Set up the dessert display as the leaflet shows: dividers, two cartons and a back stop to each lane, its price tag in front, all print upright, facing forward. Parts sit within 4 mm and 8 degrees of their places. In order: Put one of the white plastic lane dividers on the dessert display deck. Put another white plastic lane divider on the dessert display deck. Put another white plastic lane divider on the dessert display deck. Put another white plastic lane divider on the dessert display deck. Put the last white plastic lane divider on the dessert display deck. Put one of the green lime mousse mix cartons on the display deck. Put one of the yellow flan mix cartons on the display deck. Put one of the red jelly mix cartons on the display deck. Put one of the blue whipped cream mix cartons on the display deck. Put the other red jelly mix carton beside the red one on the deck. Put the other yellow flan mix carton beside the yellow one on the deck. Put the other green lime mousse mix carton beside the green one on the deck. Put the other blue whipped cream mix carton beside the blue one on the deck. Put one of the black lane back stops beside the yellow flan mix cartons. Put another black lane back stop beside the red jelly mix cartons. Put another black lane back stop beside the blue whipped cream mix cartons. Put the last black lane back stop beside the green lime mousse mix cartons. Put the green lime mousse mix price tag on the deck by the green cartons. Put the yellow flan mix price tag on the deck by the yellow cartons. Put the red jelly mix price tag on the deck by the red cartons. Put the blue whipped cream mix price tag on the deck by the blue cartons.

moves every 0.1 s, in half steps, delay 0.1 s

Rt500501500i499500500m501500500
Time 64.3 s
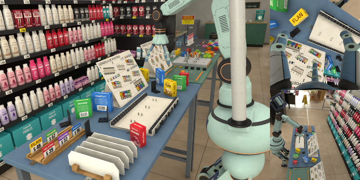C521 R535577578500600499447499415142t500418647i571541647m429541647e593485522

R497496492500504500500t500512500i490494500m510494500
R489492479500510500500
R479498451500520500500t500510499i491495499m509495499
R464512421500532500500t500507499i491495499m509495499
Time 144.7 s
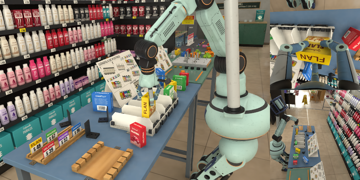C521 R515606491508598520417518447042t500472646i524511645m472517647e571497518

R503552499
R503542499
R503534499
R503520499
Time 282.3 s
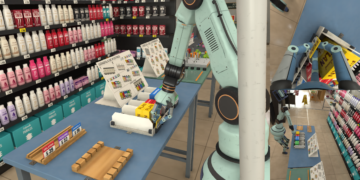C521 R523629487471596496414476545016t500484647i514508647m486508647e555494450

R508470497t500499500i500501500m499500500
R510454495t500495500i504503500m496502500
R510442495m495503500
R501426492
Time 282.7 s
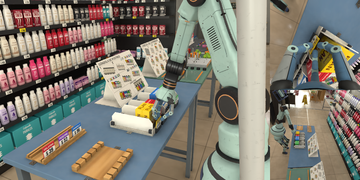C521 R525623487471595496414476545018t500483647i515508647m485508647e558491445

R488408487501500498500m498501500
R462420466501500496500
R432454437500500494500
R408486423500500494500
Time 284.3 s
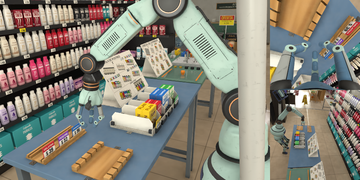C521 R445612450489599501411490544026t500479647i518510647m482510647e520506430

R376518466501500496500
R379518468502500494500
R391518472502500494500
R414522477
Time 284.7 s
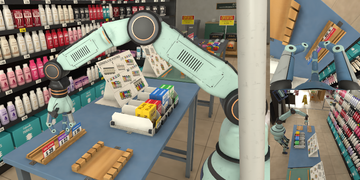C521 R419615443494600502411494545026t500479647i518510647m482510647e501528427

R446526485500500500500
R472522493
hold
R497502501
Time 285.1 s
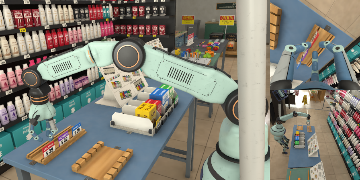C521 R409619441496600502411495545026t500479647i518510647m482510647e495539426

hold
hold
R500500500
R500504500
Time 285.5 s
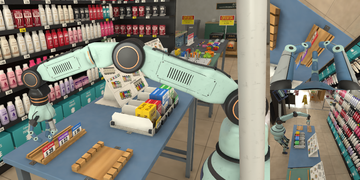C521 R409619441495600502411495545026t500479647i518510647m482510647e496539426

R503520499502498501500
R503538497
R501546498
R500542500t500505500i495497500m505497500
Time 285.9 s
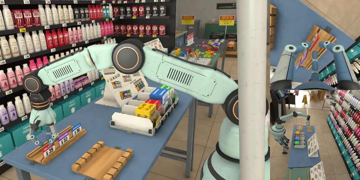C521 R409626440495600503410494544026t500479647i518510647m482510647e495540426

R500524500
R500506500t500505500i494497500m505497500
Rt500505500i494497499m505497499
Rt500505500i494497499m505497499
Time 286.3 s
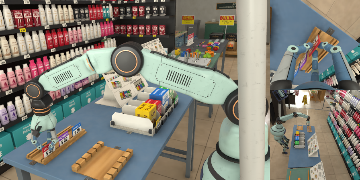C521 R409629440495600503410494544014t500485647i513508647m487508647e494542426

Rt500505500i495497500m505497500
Ri496497500m504498500
Rt500500499i500499500m505497500
Rm505496499
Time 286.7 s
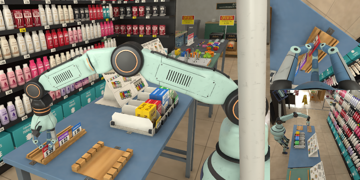C521 R409629440495600503410494544005t500488647i508505648m492506647e494542426

Rt500504498i497497498m502498498
Rt500508497i492495496m505497496
Rt500511496i488493493m508495494
R500496500t500511495i488492493m510493493
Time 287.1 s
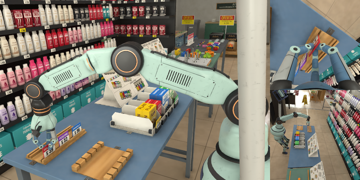C521 R409629440495600503410494544002t500489647i506505646m494505646e494542426

R500476500
R500450500
R504420501
R516406502
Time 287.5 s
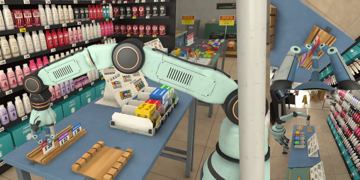C521 R409622440495600503410494544001t500489647i506505646m494505646e495539426

R555412507503500499500
R594434513504500500500
R617460520504500500500
R625480527505500498500
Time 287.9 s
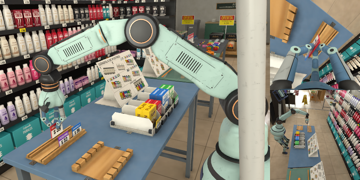C521 R426605443494600506410492544001t500489647i506505646m494505646e511514426

R625488536505500498500
R620488545505500498500
R616488554506500496500i490492493m509493494
R616490561506500496500
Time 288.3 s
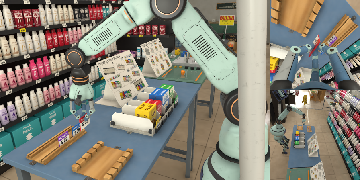C521 R453602452494599510410491543001t500489647i506505646m494505646e530498427

R613490564505500498500
R612488565505500498500
R609488567505500498500
R606490570508500497500
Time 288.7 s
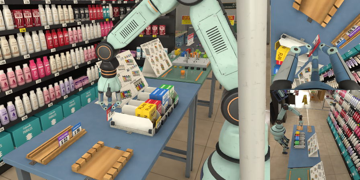C521 R474600464494599513410489543001t500489647i506505646m494505646e542491428

R607490572
R607490572505502498500
R609490573507502498500
R607490572508500497500
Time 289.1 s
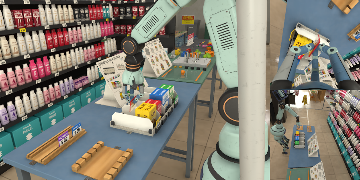C521 R501598481495598518410488542001t500489647i506505646m494505646e558485426

R605490571508500497500
R604492573508500497500i491492494m508493495
R604500573
R598514568505502498500
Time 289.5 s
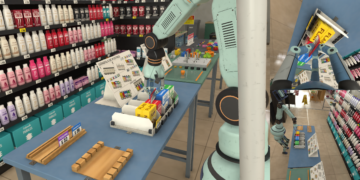C521 R521596494495598521410487541001t500489647i506505646m494505646e564484424

R578536554505502498500
R554556538505500498500
R528572522
R512582509
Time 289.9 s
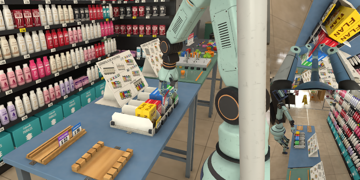C521 R536605504496597524410486541001t500489647i506505646m494505646e564485429

R501572503
R500554500
R500528500
hold
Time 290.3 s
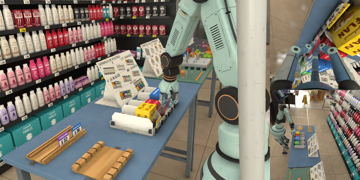C521 R536619505497597524410486542001t500489647i506505646m494505646e558489440

Rt499511495
hold
R498502499
R496510500503498503500
R493520502506498507500
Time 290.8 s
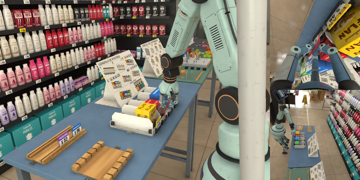C521 R536619505496597525410486541001t500489647i506505646m493505646e558490441

R495526502
R495524502
R497516501
R498506499
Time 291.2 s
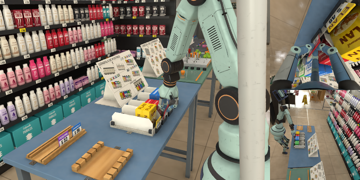C521 R535624505494596527410483540001t500489647i506505646m493505646e556491445

R496500500t499511494i492491494
R491498501497500501500
R492500499491500501500
R493504495484502502500
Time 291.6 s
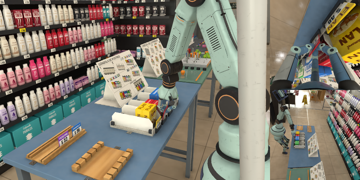C521 R534625505493596526410483541001t500490647i506505646m494505646e555492445

R498506499481502503500
R502508507481500505500
R503512510484498509500
R501516509490500513500
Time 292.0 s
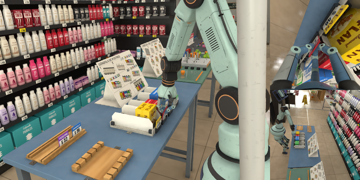C521 R533626505490599513411485543001t500490647i506505646m494505646e556494451

R500516506498500516500
R501514503502500516500t500510495i489493493m510493493
R501508503503500510500
hold
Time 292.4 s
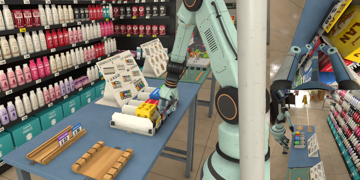C521 R533629507479597512413476543001t500490647i506505646m494505646e557495454

hold
hold
hold
Ri490492493
Rt500506497i494494496m506495496
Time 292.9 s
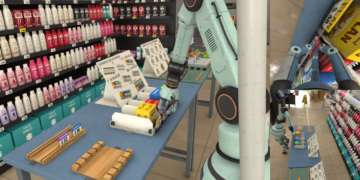C521 R533629507479597512413476543002t500490647i505505646m493505646e557495454

Rt500500499i502499499m499499499
Rt500496500i507502500m494502500
Rt500495500i508502500m494502500
Ri507502500m493502500
Rm497501500
Ri502501500
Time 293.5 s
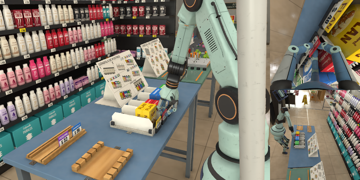C521 R533629507479597512413476543014t500485646i512507646m487507646e557496454

R501498498i502501501
R505482498t500501500
R509462495t500495500i507504501m496503500
R509446495i505503501
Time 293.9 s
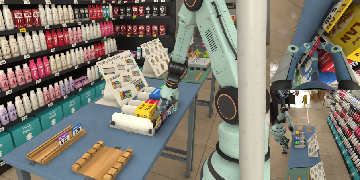C521 R534626507479597512413476543016t500485646i514508646m486508646e558493451

R506436496
R491420496i501500500m498501501
R469410492498500499500
R429434483497500497500
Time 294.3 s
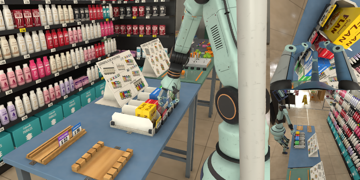C521 R533611505479597512413476543025t500479646i518510647m482511646e562487438

R394466474498500495500
R376492471496500494500
R375506468495500496500
R375512468497500497500
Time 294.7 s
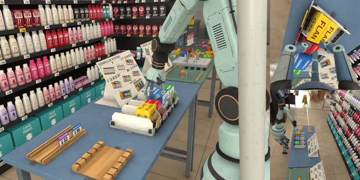C521 R511604500483598510412481544026t500479646i518510647m482511647e555489437

R373512467497500497500
R376512466497500497500
R375512468497500497500
R375512468497498497500
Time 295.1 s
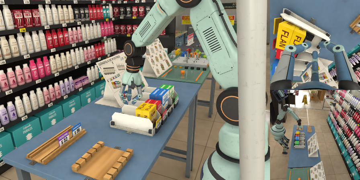C521 R484607493487599508412485544026t500479646i518510647m482511647e542495441

R375514468497500497500
R375514468495500496500
R376514466495500496500
R378514467497500497500
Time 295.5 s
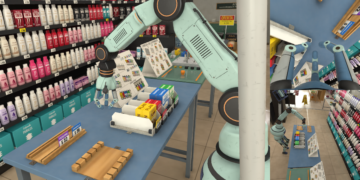C521 R457609486492600505411491544026t500479646i518510647m482511647e524508443

R381516470499500497500
R392522473499500497500
R411528476496500499500
R445536487
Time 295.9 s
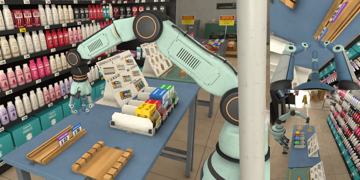C521 R432613480496600503411495545026t500479646i518510647m482511647e508525444

R476540495
R494526500
hold
hold
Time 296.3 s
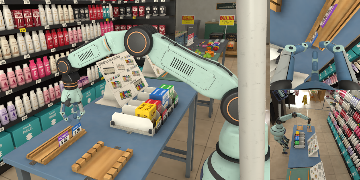C521 R427619479495600502411495544026t500479646i518510647m482511647e505530444

R502500501
R502504501
R503520499500498500500
R505538498
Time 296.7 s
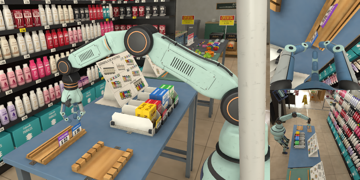C521 R427620479495600502411494544026t500479646i518510647m482511647e505530444

R503546499
R500540500502500501500t500505500i495498500m505497500
R500526500
Rt500505500i495497500m505497500
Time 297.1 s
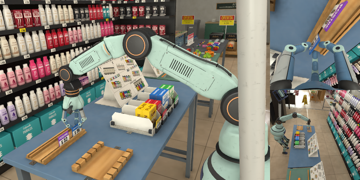C521 R428629479495600503410494544021t500482647i516509647m484510647e504533445

Rt500505500i495497500m505497500
Rt500505500i495497500m505497500
Rt500505500i495497500m505497500
Rt500505500i495497499m506497499
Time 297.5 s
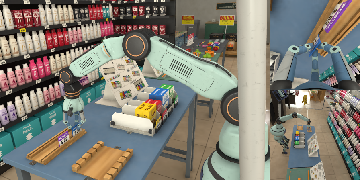C521 R428629479495600503410494544010t500487647i511507647m489507647e504533445

Rt500500499i495497499m501499499
Rt500499499i494496499
Rt500505498i496497497m505496497
Rt500510496i494495495m509494495
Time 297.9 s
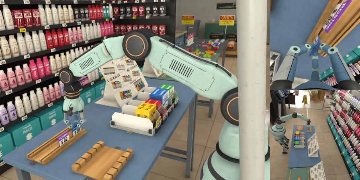C521 R428629479495600503410494544005t500487647i506505647m491505647e504533445

Rt500513495i491494493m513492493
R500496500t500511495i491493494m511492494
R500478500t500510495m510492494
R504454501
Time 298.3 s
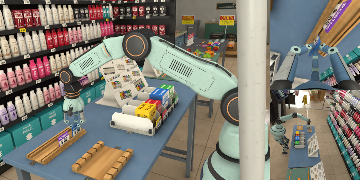C521 R428628479495600503410494544001t500490647i506505646m494505646e505532445

R519430507
R538416517502500501500
R572428530504500500500
R600448541505500498500
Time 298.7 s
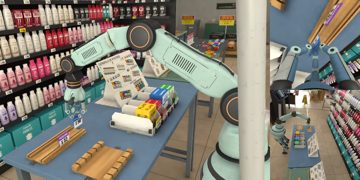C521 R432615480494600504410493544001t500490647i506505646m494505646e510524444

R613464546505500498500
R618470549505500498500
R618474549505500498500i491492494m509491493
R618474549507500498500
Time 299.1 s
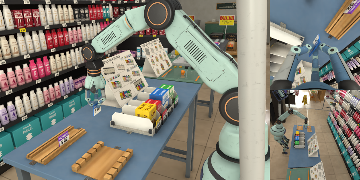C521 R455606490494600508410492543001t500490647i506505646m494505646e525507444

R618474549507500498500
R618474549505500498500
R618474551506500496500
R618474551508500497500
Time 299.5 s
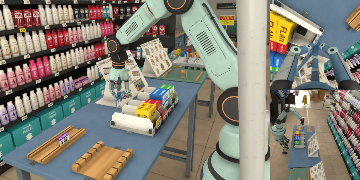C521 R481601500494599512410489543001t500489647i506504646m494504646e541496442

R618474549508500497500
R618474549505500498500
R618476551505500498500i492493495m508491494
R617476552508500497500
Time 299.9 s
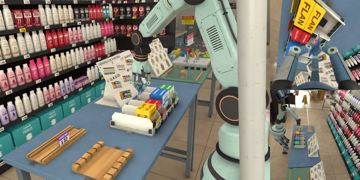C521 R507595510495598517410488542001t500489647i506504646m494504646e554490439

R618478551508500497500
R617486548507502498500
R607508546505502498500
R588532539505500498500
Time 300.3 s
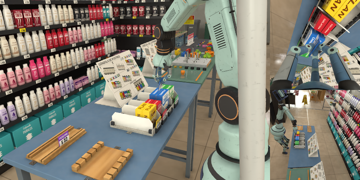C521 R533591521495597522410486542001t500489647i506504646m494504646e562487437

R560556528
R535576516
R515586506
R504586501
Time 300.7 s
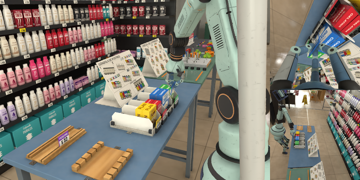C521 R547602527496597524410486541001t500489647i506504646m494504646e563489444

R498574499
R498558499i493493495m507490494
R500530500
R501510498i490494493m510493493
